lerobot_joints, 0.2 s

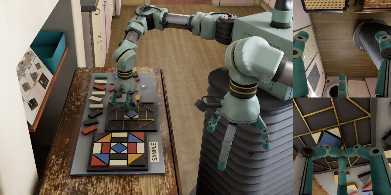R joints 88 65 -103 111 -123 91 -85, 433 -357 794, 0 0 -100, 27 -96 0, 10, tips 0 -13 133, 11 6 133, -11 7 133. L joints 113 49 -90 101 -120 131 -84, 466 275 1052, 0 0 -100, 0 -100 0, 142, tips 0 82 147, 71 -41 147, -71 -41 147. Torso joints 289. Base. Camera 1002 745 1600, -44 -73 -52, -86 51 1
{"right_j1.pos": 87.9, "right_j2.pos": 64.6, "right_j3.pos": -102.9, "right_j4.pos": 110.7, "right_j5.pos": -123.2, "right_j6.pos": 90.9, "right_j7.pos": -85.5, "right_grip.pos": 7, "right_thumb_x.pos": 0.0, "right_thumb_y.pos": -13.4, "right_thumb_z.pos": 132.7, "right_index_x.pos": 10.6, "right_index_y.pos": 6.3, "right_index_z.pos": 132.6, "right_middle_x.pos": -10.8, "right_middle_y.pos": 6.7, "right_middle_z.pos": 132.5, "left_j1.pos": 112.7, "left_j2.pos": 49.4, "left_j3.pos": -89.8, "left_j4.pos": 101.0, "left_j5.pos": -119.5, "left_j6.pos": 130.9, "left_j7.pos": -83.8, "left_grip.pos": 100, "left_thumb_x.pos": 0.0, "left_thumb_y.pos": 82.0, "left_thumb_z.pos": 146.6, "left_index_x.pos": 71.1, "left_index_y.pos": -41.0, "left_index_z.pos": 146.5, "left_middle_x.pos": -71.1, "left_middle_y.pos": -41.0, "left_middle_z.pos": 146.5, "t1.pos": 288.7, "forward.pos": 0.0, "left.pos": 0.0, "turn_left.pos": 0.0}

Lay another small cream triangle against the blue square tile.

{"right_j1.pos": 87.8, "right_j2.pos": 64.7, "right_j3.pos": -102.8, "right_j4.pos": 110.8, "right_j5.pos": -123.3, "right_j6.pos": 90.8, "right_j7.pos": -85.5, "right_grip.pos": 0, "right_thumb_x.pos": 0.0, "right_thumb_y.pos": -10.9, "right_thumb_z.pos": 131.4, "right_index_x.pos": 6.5, "right_index_y.pos": 2.6, "right_index_z.pos": 128.9, "right_middle_x.pos": -6.4, "right_middle_y.pos": 3.8, "right_middle_z.pos": 129.3, "left_j1.pos": 112.7, "left_j2.pos": 49.4, "left_j3.pos": -89.8, "left_j4.pos": 100.9, "left_j5.pos": -119.5, "left_j6.pos": 130.9, "left_j7.pos": -83.8, "left_grip.pos": 100, "left_thumb_x.pos": 0.0, "left_thumb_y.pos": 82.0, "left_thumb_z.pos": 146.6, "left_index_x.pos": 71.1, "left_index_y.pos": -41.0, "left_index_z.pos": 146.5, "left_middle_x.pos": -71.1, "left_middle_y.pos": -41.0, "left_middle_z.pos": 146.5, "t1.pos": 288.7, "forward.pos": 0.0, "left.pos": 0.0, "turn_left.pos": 0.0}
